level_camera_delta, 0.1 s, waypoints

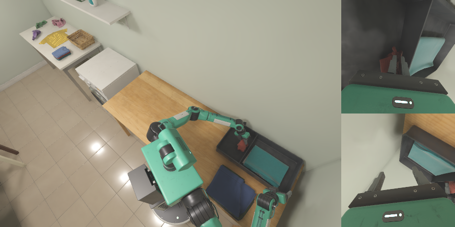R 593 1159 127, 77 55 33, -64 68 36, 80. L 524 1349 523, 38 83 -42, 60 -56 -56, 10. Base. Camera 1415, -7 84 53, 100 8 0

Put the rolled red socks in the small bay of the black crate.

R500500500500500500500 L501513500500499500496 B500500500
